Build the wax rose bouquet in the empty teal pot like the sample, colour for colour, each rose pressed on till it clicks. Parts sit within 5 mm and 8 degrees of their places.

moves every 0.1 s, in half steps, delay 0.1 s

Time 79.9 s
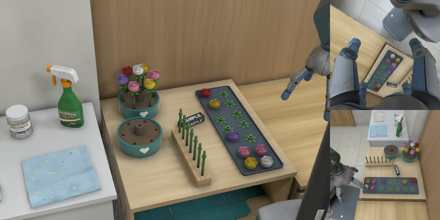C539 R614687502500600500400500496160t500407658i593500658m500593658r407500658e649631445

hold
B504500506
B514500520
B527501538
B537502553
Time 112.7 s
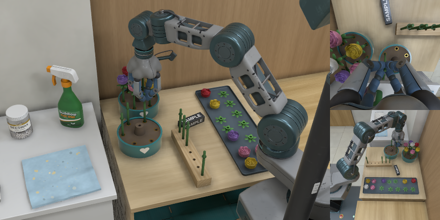C539 R488721543500600500456500410003t500490657i511500657m500512657r488500657e548648504

R500512500
R500512500
R500510500
R498510499
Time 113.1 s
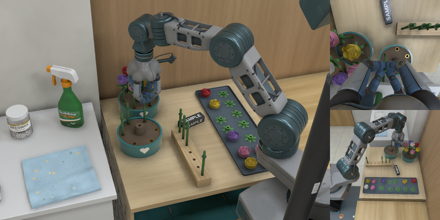C539 R488723543500600500456500410003t500490657i511500657m500512657r488500657e548648505

R498510499
R500512500
R500512500
R500512500
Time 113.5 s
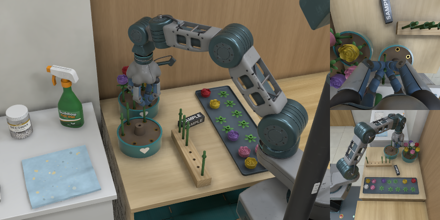C539 R487726543500600500456500410003t500490657i511500657m500512657r488500657e548649505

R500510500
hold
hold
hold
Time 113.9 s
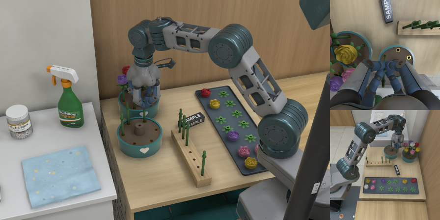C539 R487728543500600500456500410003t500490657i511500657m500512657r488500657e547649505

Rt500503499i495500498m500495498r504500498
Rt500501500i499500500m500499500r501500500
Rt500498500i502500500m500502500r498500500
Rt500496499i504500499m500504499r496500499
Rt500492499i507500499m500507499r493500499
Rm500505500r495500500
Rt500496500
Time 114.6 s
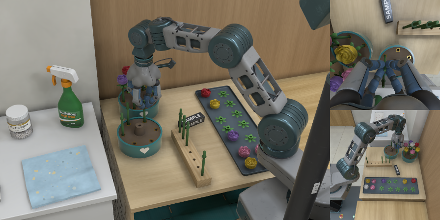C539 R487728543500600500456500410012t500485657i515500657m500516657r484500657e547649505

hold
hold
hold
hold
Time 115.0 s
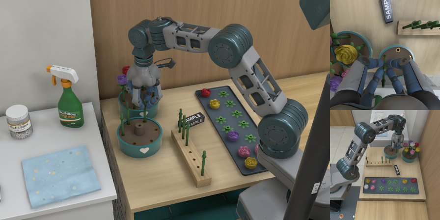C539 R487728543500600500456500410019t500481657i519500657m500519657r482500657e547649505

R500490500
R500480500
R500468500
R505462496
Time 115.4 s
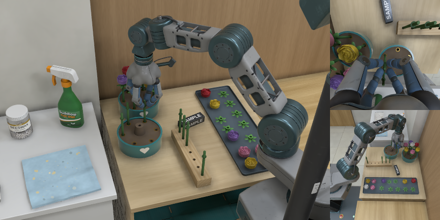C539 R487725543500600500456500410019t500481657i519500657m500519657r482500657e548649505

R524456483
R547458467
R569470456
R581486446
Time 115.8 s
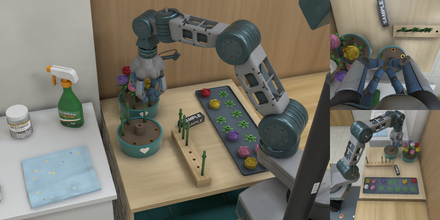C539 R492717539500600501456500410019t500481657i519500657m500519657r482500657e554643501

R586500442
R586508442
R583514443
R576518446
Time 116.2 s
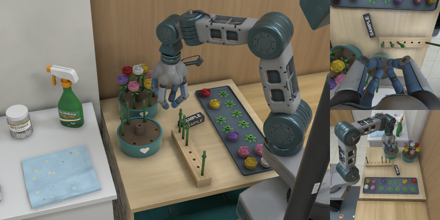C539 R510716528499600501456501410019t500481657i519500657m500519657r482500657e572634493

R559522460
R539522476
R518516488
hold
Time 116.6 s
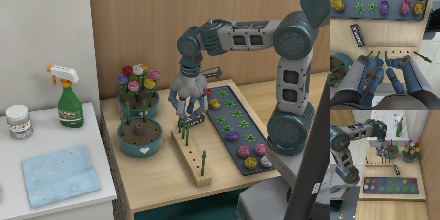C539 R522720519499600501456500410019t500481657i519500657m500519657r482500657e584631488

hold
hold
R500514500
R500528500
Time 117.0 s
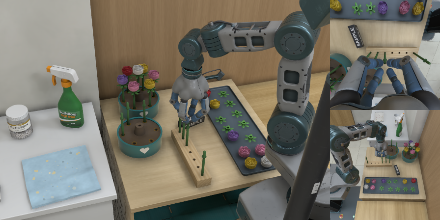C539 R524721518500600500456500410019t500481657i519500657m500519657r482500657e584631488

R499536502
R499534502
R500526500
R500516500
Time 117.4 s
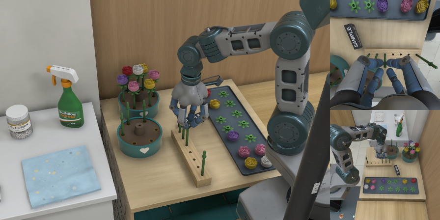C539 R523728519500600500456500410019t500481657i519500657m500519657r482500657e582632490

R500506500
hold
hold
Rt500504500i496500500m500495500r505500500
hold
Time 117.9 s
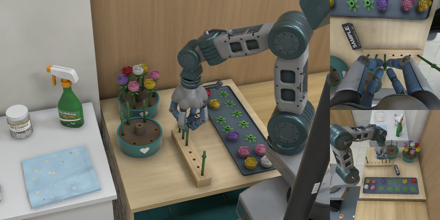C539 R523730518500600500456500410019t500481657i519500657m500519657r482500657e581632490

Rt500504500i496500500m500495500r505500500
Rt500504500i496500500m500495500r505500500
Rt500504500i496500500m500495500r505500500
Rt500504500i496500500m500495500r505500500
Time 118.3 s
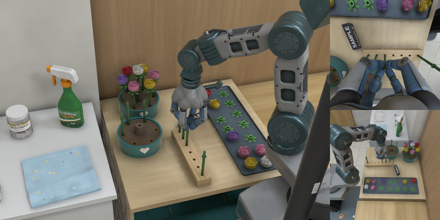C539 R523730518500600500456500410010t500485657i515500657m500514658r486500657e581632490

Rt500499500i498500500m500499499
Rt500502499i495500498m500494497r505500497
Rt500506497i491500495m500490494r509500494
Rr509500494
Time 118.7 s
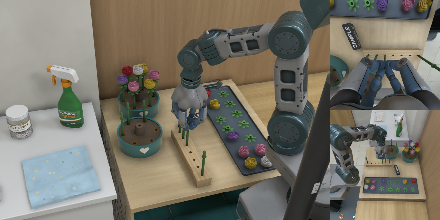C539 R523730518500600500456500410005t500487657i513500658m500511658r489500658e581632490

Ri491500495
Rt500505497
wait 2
R500488500
R500474500
R500460500
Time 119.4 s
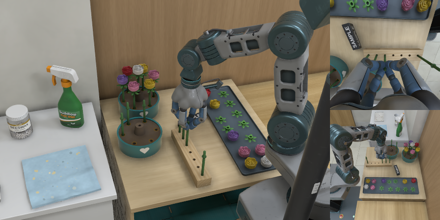C539 R523729518500600500456500410003t500488657i512500657m500510657r490500657e581632490

R496454499
R472450498
R445450496
R420462493
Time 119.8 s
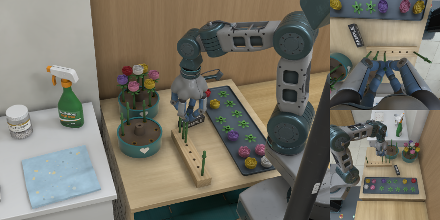C539 R521720518500600500456500410003t500488657i512500657m500510657r490500657e583631488

R406476491
R399486491
R398494493
R398502493
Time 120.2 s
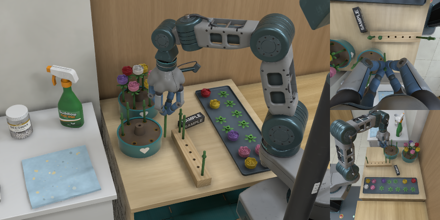C539 R505714517500600500456500410003t500488657i512500657m500510657r490500657e567634489

R405508493
R427514493
R453516497
R478510500
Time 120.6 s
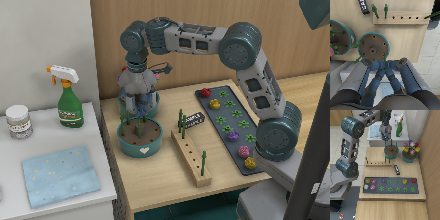C539 R484714515501600500456500410003t500488657i512500657m500510657r490500657e549641490

R494504501
hold
hold
R501500498
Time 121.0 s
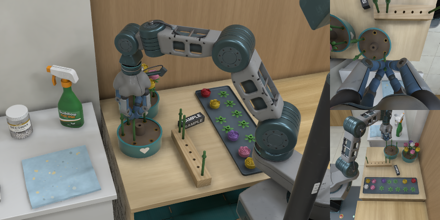C539 R480716515500600500456500410003t500488657i512500657m500510657r490500657e547642490

R501502498
R501506498
R501510498
R501510498
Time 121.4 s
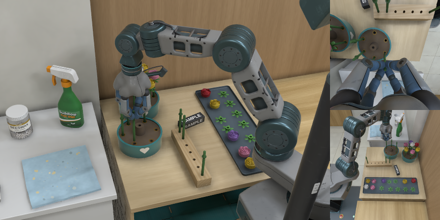C539 R480717515500600500456500410003t500488657i512500657m500510657r490500657e547642490

R500510500
R500512500
R500512500i491499495m500492496r508499496
R500510500
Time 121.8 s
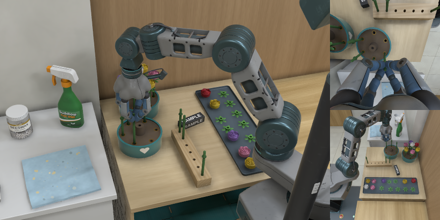C539 R480719515500600500456500410003t500488657i512500657m500510657r490500657e547642490

R502510501
R502512501
R500512500
R500512500
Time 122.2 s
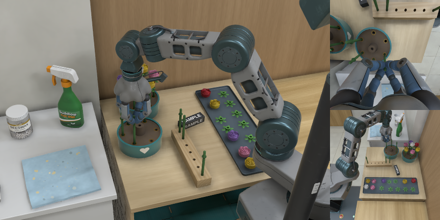C539 R480722515500600500456500410003t500488657i512500657m500510657r490500657e547643491

R499510502
R499510502
R499510502
R502512501
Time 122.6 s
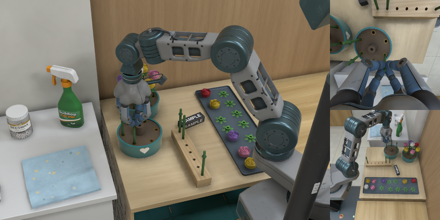C539 R480724515500600500456500410003t500488657i512500657m500510657r490500657e546643491

R502512501
R500512500
R500510500
R500506500i491499495r508499496
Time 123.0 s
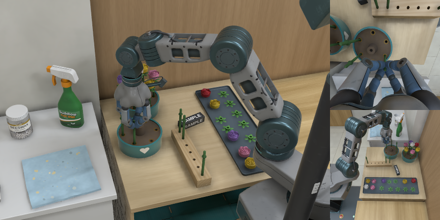C539 R480727515500600500456500410003t500488657i512500657m500510657r490500657e546644491

hold
hold
Rt500504498i492499496m500494497r506499497
Rt500501500i497500499m500498499r502500499
Rt500499500i501500500m500501500r499500500
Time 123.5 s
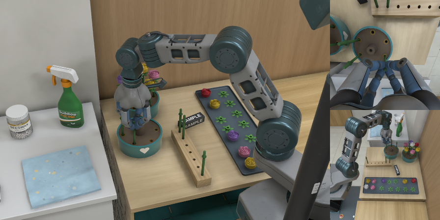C539 R480728515500600500456500410004t500488657i512500657m500511657r490500657e545644491

Rt500497500i503500500m500503500r497500500
Rt500495500i505500500m500505500r495500500
Rt500494500i505500500m500507500r493500500
Rt500497500m500505500
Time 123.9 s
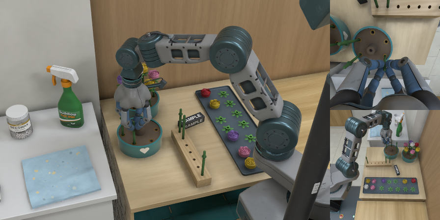C539 R480728515500600500456500410012t500484657i516500657m500515658r486500657e545644491

Rr497500500
hold
hold
hold
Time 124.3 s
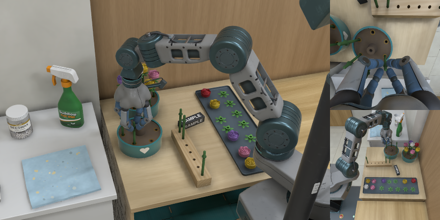C539 R480728515500600500456500410018t500482657i519500657m500518658r482500658e545644491

hold
hold
hold
R500490500
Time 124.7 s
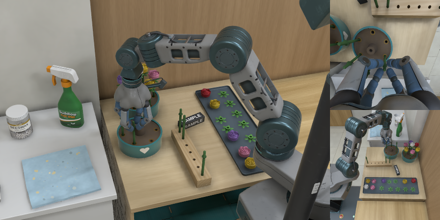C539 R480728515500600500456500410018t500482657i519500657m500519658r482500658e545644491

R500478500
R500468500
R506464502
R530466509
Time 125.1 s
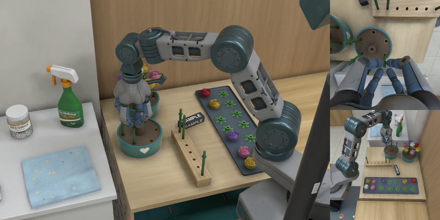C539 R480723515500600500456500410018t500482657i519500657m500519658r482500658e546643491

R561470518
R583480523
R592490525
R592498525
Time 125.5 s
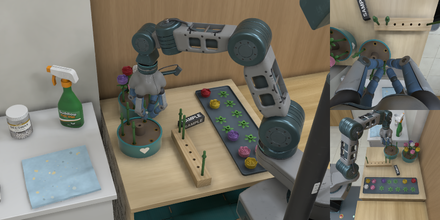C539 R493717519499600500456500410018t500482657i519500657m500519658r482500658e557638491

R594502526
R591506526
R585512525
R564516517
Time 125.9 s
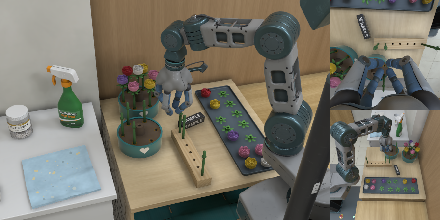C539 R513718525499600500456500410018t500482657i519500657m500519658r482500658e573633492

R541518511
R518512505
R506504502
hold
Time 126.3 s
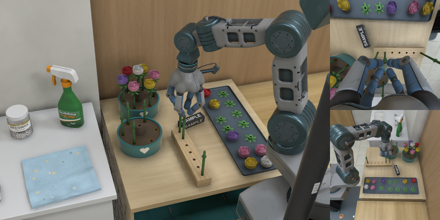C539 R521721527500600500456500410018t500482657i519500657m500519658r482500658e580632492

hold
R500514500
R500528500
R500536500
R500534500
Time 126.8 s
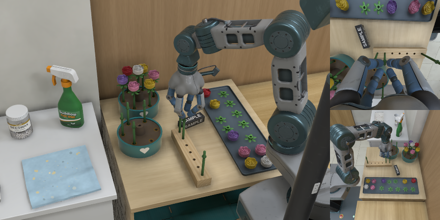C539 R521724527500600500456500410018t500482657i519500657m500519658r482500658e579633493

R500526500
R500516500
hold
hold
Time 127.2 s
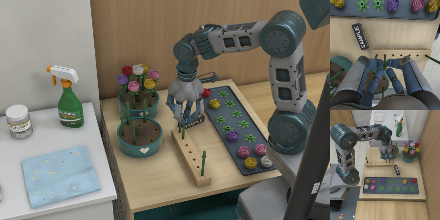C539 R521730527500600500456500410018t500482657i519500657m500519658r482500658e577633494

hold
Rt500504501i495500500m500495500r505500500
hold
Rt500505500i495500500m500495500r505500500
Rt500506500i495500500m500495500r505500500
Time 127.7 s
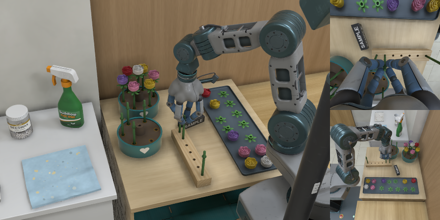C539 R521730527500600500456500410014t500484658i517500658m500516658r484500658e577633494

Rt500506500i495500500m500495500r505500500
Rt500504500i495500500m500494500r506500500
Rt500503498i497500498m500496498r503500498
Rt500506496i492500495m500492495r508500495
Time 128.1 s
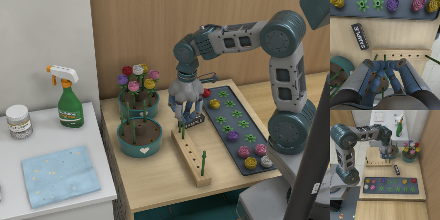C539 R521730527500600500456500410004t500489659i512500659m500512659r488500659e577633494

Rt500507496i490500494m500489493r510500494
hold
hold
hold
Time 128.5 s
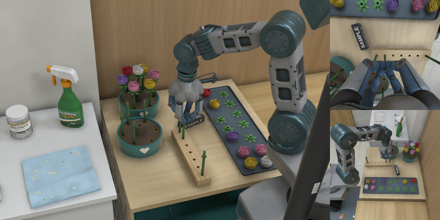C539 R521730527500600500456500410003t500489658i511500657m500511658r489500658e577633494

R500488500
R500474500
R500462500
R494454501
